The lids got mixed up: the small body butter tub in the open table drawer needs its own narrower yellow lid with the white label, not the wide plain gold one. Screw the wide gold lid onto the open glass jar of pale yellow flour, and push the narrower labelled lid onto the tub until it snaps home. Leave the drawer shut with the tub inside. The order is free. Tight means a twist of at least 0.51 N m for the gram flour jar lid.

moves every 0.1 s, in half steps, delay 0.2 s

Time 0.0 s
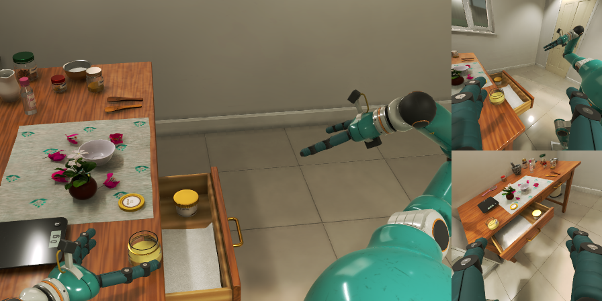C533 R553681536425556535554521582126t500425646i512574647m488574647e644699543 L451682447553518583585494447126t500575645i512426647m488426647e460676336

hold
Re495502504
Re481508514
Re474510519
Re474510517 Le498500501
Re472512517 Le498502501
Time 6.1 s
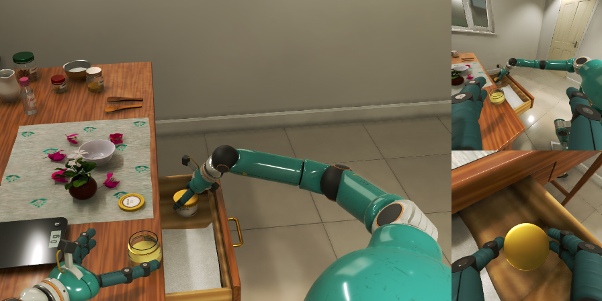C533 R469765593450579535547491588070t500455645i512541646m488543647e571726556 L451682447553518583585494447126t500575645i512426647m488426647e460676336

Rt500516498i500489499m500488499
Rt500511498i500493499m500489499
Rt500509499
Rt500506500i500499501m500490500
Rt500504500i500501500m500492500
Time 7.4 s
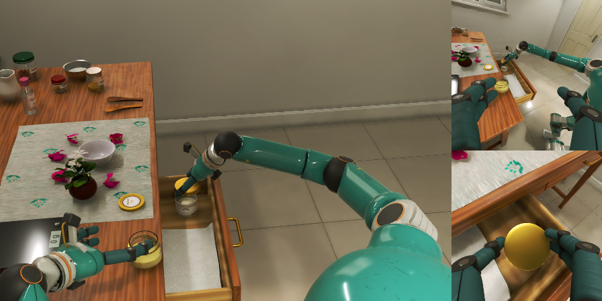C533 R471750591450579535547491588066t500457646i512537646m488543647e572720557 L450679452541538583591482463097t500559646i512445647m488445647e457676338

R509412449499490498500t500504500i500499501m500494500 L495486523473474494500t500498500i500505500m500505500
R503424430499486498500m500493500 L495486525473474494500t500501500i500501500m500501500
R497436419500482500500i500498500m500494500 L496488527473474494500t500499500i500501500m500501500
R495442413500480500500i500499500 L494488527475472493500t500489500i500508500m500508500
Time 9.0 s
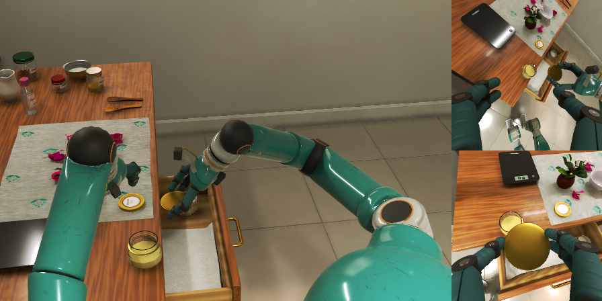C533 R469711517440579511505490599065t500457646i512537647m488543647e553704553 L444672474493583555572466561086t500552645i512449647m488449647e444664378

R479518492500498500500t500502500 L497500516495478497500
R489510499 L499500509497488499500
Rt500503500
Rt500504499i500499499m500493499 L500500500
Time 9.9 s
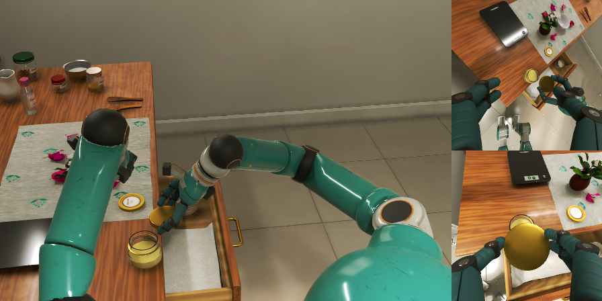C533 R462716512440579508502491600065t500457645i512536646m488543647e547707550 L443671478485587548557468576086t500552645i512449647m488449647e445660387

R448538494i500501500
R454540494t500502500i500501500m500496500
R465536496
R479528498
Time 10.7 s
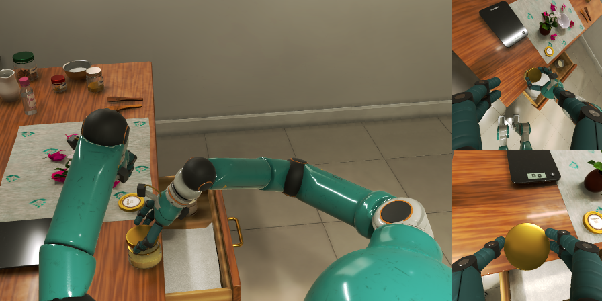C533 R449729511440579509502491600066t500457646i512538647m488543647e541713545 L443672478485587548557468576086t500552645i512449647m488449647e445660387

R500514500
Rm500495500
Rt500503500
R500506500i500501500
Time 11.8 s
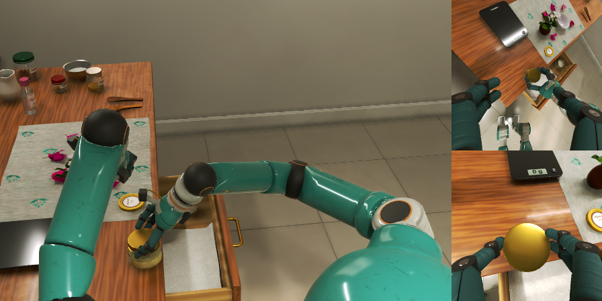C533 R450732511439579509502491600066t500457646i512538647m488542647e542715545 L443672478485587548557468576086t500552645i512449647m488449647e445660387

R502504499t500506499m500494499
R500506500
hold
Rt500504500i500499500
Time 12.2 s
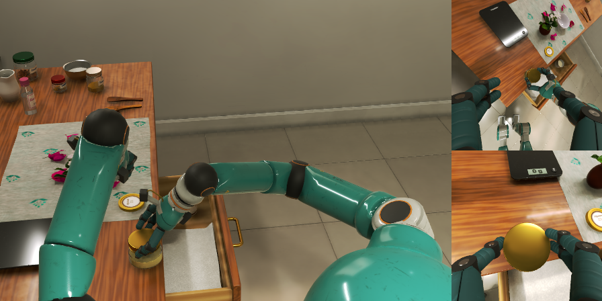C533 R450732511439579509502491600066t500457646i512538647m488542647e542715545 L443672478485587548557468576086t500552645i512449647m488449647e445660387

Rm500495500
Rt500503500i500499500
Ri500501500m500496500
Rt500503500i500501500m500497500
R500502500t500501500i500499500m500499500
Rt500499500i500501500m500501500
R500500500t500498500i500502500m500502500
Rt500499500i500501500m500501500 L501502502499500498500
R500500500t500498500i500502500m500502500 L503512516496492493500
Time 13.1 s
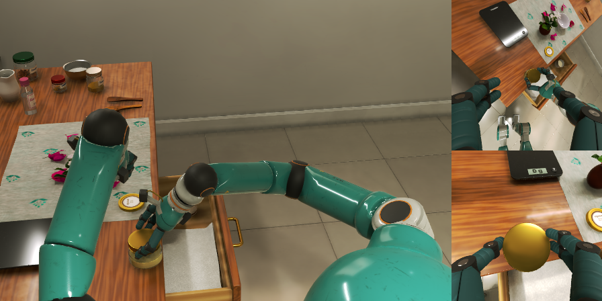C533 R450732511439579509502490600068t500456646i512538646m488543647e542715545 L443672478485587548557468576086t500552645i512449647m488449647e445660387

R503498501t500496500i500505500m500505500 L505526530490482488500
R512484505498498507500t500488500i500518500m500513500 L508534539487476485500
R525470505497494516500t500490500i500516500m500511500 L509536541487474485500
R543468509495492525500i500510500 L510538543485472486500
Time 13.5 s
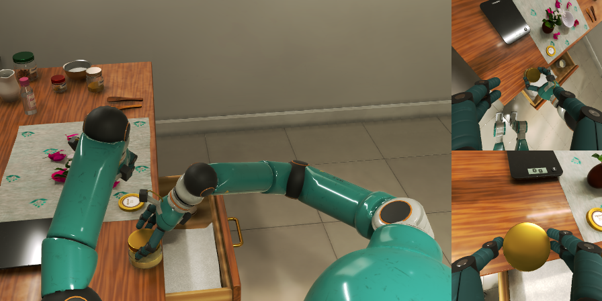C533 R450732511440579509502491600073t500453646i512541646m488545647e542715545 L443674482486589543550468581086t500552645i512449647m488449647e445660392

R557476513493490530500 L508538544485472486500
R564490515493488530500e602542537 L508536544486472488500
R564502515493488532500 L508538544484470488500
R554512512491488532500 L510542543484470490500
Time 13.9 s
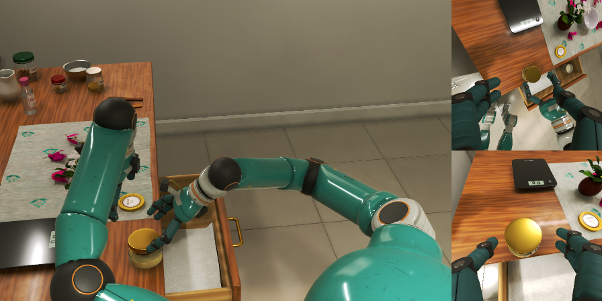C533 R458726513427568502498494600095t500443646i512556647m488556647e555718552 L445683491489595531529473592086t500552645i512449647m488449647e447659405

R545520509491488532500 L510548543484470490500
R532526507493488532500 L507556542484472490500
R525532507493488532500 L508566544484472490500
R516536505491490532500 L507576542487472492500
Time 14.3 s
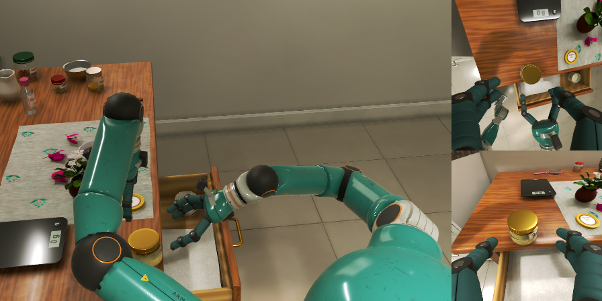C533 R470727515413549492490498599096t500443646i512556647m488556647e579728556 L447692500492598517505484599086t500552645i512449647m488449647e452661420

R511538503493490532500 L505584536487476494500
R507534502494490527500 L503584528489480493500e515532541
R503524503495494518500 L505572523494486494500e509530529
R502512499497498509500 L504548513497490497500
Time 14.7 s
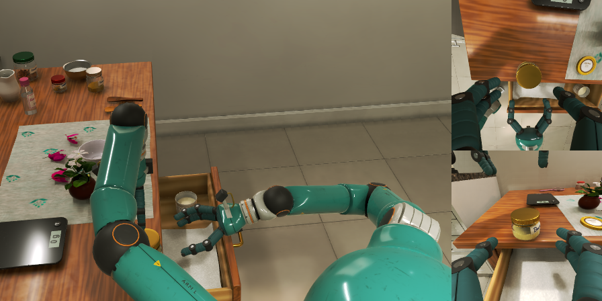C533 R474734516405526483482500598096t500443646i512556647m488556647e597739552 L449709508497600504484495599086t500552645i512449647m488449647e457668434

L501530508497494499500
R500502500 L499514504
hold
hold
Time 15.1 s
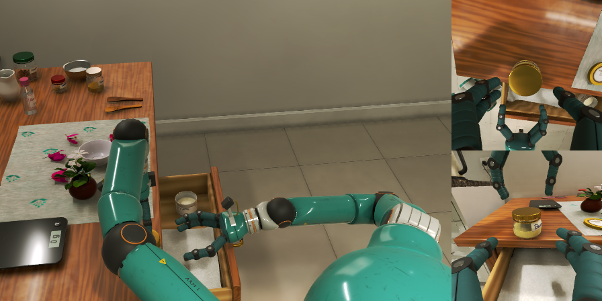C533 R475737516404517480479500598096t500443646i512556647m488556647e601743550 L450721512500600500475500597086t500552645i512449647m488449647e458674439

hold
R480504496
R457506491
R441508487
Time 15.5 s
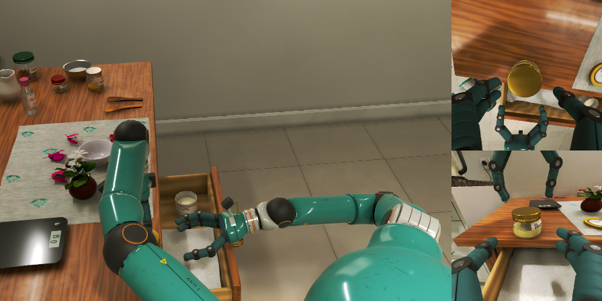C533 R473738516404517480479500598096t500443646i512556647m488556647e600743550 L450721512500600500475500597086t500552645i512449647m488449647e458674439

R433512486
R433512486
R437510487
R455508489
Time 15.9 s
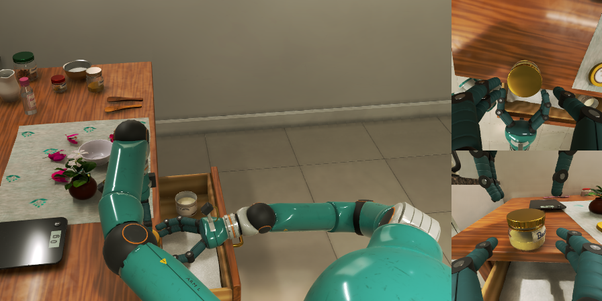C533 R461740513404517479479500598096t500443646i512556647m488556647e589747547 L450721512500600500476500597086t500552645i512449647m488449647e458674439

R473504494
R489500499
hold
R500500500
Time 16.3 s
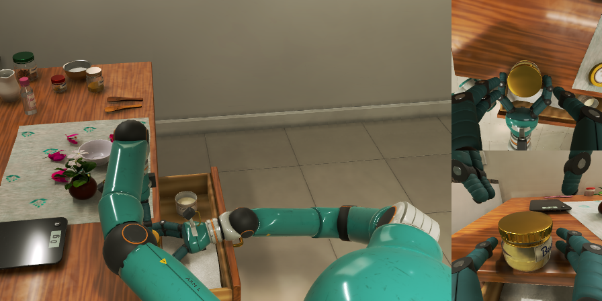C533 R452741512404518479479500598096t500443646i512556647m488556647e578750545 L449721512500600500476500597086t500552645i512449647m488449647e458674439

R500500500t500510500i500492500m500492500
Rt500514500i500489500m500488500
Rt500511500i500489500m500488500
Ri500489500m500488500
Rt500491500i500488500m500501500
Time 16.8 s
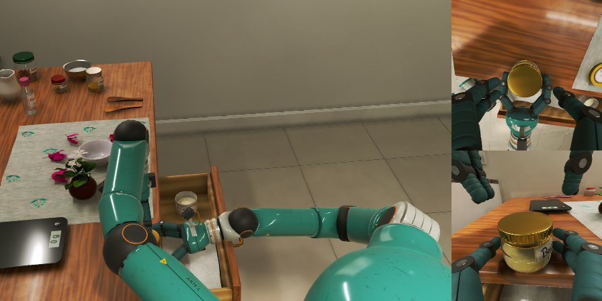C533 R452741512404518480479500598077t500453646i512548647m488547647e578750544 L449721512500600500476500597086t500552645i512449647m488449647e458674439

Rt500494500i500500499m500500499
Rt500507500i500497500m500494500
Rt500519499i500490499m500485499
Rt500528496i500480497m500478497
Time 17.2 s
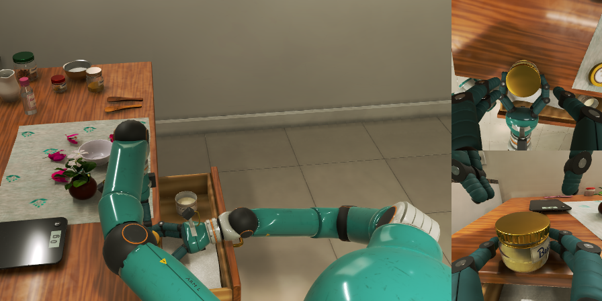C533 R452742512404518480479500598077t500448646i512541647m488545646e578750544 L449721512500600500476500597086t500552645i512449647m488449647e458674439

hold
Rt500527496i500479497m500478497
Rt500526496i500479496
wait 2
L503516495
L504532492
L502540493
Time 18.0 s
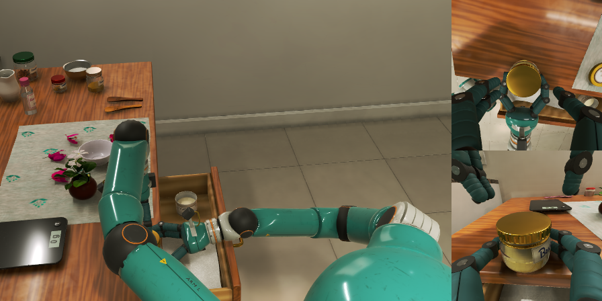C533 R452741512404518479479500598070t500453646i512539646m488541646e578750544 L449721512500600500476500597086t500552645i512449647m488449647e458674439

L503542497
L501534497
L500522500
L500512500
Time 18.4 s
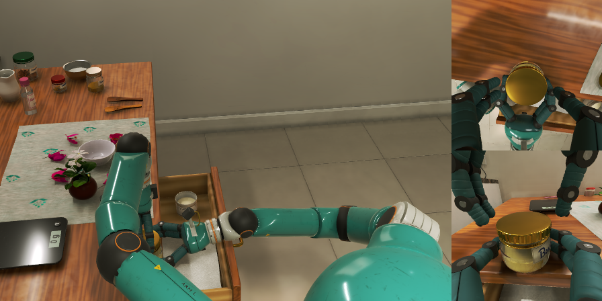C533 R452741512404518480479500598070t500453646i512539646m488541646e578750544 L450730511500600500476500597086t500552645i512449647m488449647e455678437

hold
hold
Lt500494501i500503500m500503500
Lt500486501i500511500m500511500
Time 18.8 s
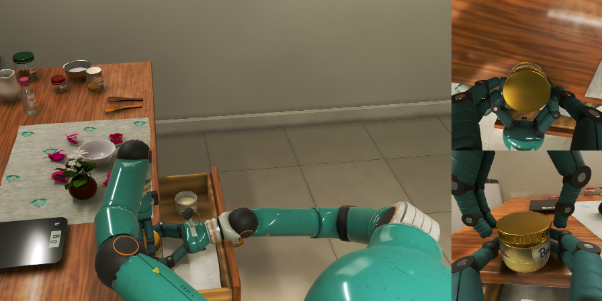C533 R452741512404518480479500598070t500453646i512539646m488541646e578750544 L450732511500600500476500597086t500552645i512449647m488449647e455679436

Lt500488500i500511500m500511500
Li500511500m500511500
Lt500503500i500501500m500502500
Lt500493499i500507499m500509499
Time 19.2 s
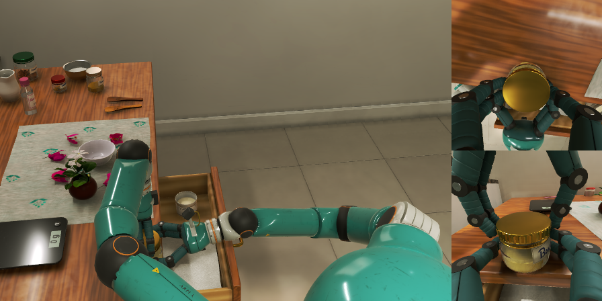C533 R452741512404518480479500598070t500453646i512539646m488541646e578750544 L450732511500600500476500597069t500544646i512459647m488458647e455679436

Lt500482497i500514498m500515498
Lt500478496i500516497m500517497
Lt500474495i500521497m500522497
Lm500523496
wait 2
L501498502500534500500
L499500503500570500500
L499500503500588500500
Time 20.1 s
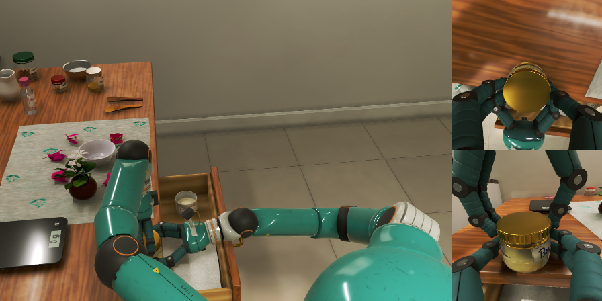C533 R452741512404518480479500598070t500453646i512539646m488541646e578750544 L450732511500600500486500599065t500543645i512461647m488459647e455679437

L501500502500596500500
L501500502499600498500
L501500502501602497500
L501500502502602499500
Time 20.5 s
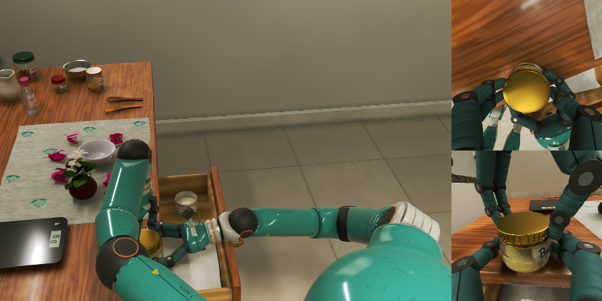C533 R452741512404518480480500598070t500453646i512539646m488541646e578750544 L450732511500600500544500590065t500543645i512461647m488459647e455680437

L501500502500602500500
L501500504500604500500
L501500502500602500500
L503500501502602499500
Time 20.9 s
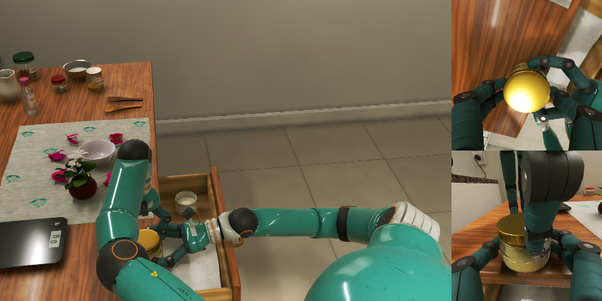C533 R452741512404518480480500598070t500453646i512539646m488541646e578750544 L450732511500600500594500533065t500543645i512461647m488459647e455682437

L503500501499600498500
L503500501499594498500
L503500501500584500500
L503500501500570500500
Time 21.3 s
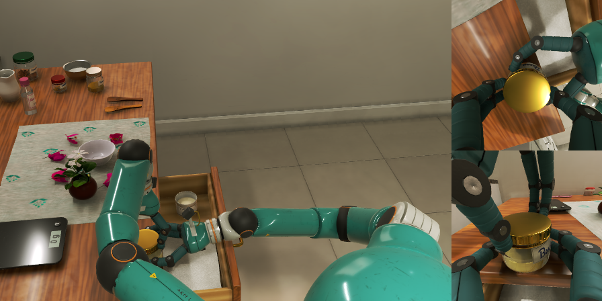C533 R452741512404518480480500598070t500453646i512539646m488541646e578750544 L450732511500600500592500460065t500543645i512461647m488460647e455683438

L503500501499556498500
L503500501499534498500
L500500500500514500500
hold
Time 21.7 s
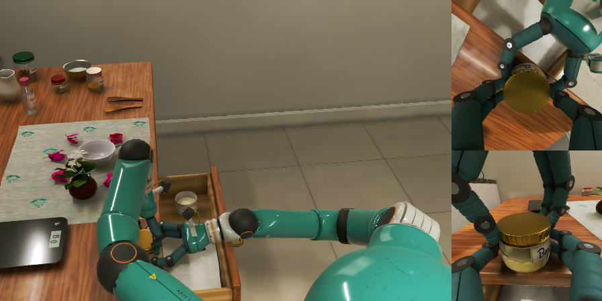C533 R452741512403518482482501598070t500453646i512539646m488541646e578751543 L451732512500600500564500424065t500543645i512461647m488460647e455684438

hold
Rt500514499i500490499m500490499 Lt500487499i500510499m500511499
Rt500501500i500499500m500499500 Lt500499500i500500501m500500501
Rt500499500i500501500m500501500 Lt500501500i500498500m500499500
Rt500497500i500502500m500502500 Lt500502500i500497500m500497500
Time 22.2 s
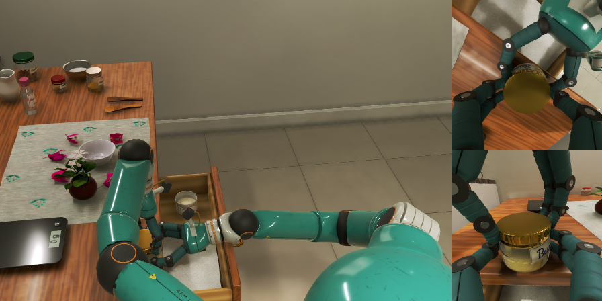C533 R452741512403518482482501598070t500452646i512539646m488541646e578752543 L451732512500600500564500423066t500543645i512461647m488460647e454684438

Rt500496500i500503500m500503500 Lt500503500i500496500m500497500
Rt500492500i500512500m500510500 Lt500507500i500491500m500493500
Rt500495499i500514500m500510500 Lt500509500i500489500m500491500
Rt500499499i500509500 Lt500506500i500492500
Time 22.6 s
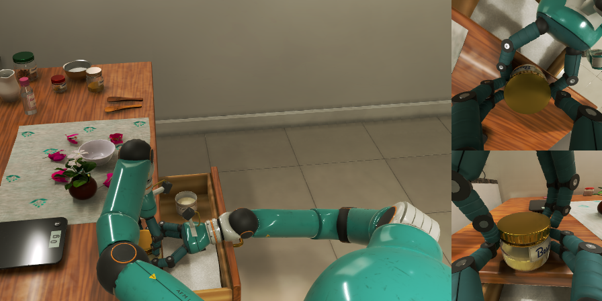C533 R452742512404518480480500598076t500449646i512542646m488544646e578750544 L451732512500600500562500422072t500546646i512458647m488457647e455684438

Rt500501500i500503500m500503500 Lt500502500
hold
hold
Ri500499500
hold
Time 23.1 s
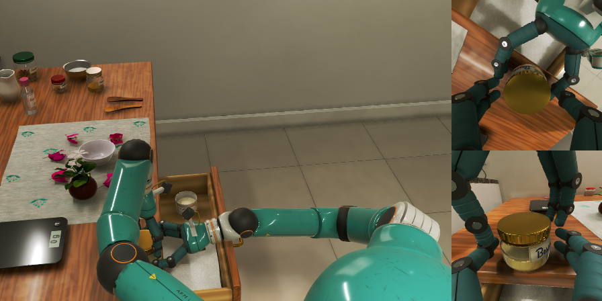C533 R452742512404518480479500598091t500445646i512553646m488553646e578750544 L451732512500600500562500422088t500553646i512448647m488448647e455684438

hold
R522494503 L500478500
R545486511501502497500 L499452498
R567476519500506494500 L498426494504498501500e506456492
R577470526499508490500t500504500i500496501m500496501e563468526 L493414485508494504500
R562466535499514484500e543456528 L489412472515488508500
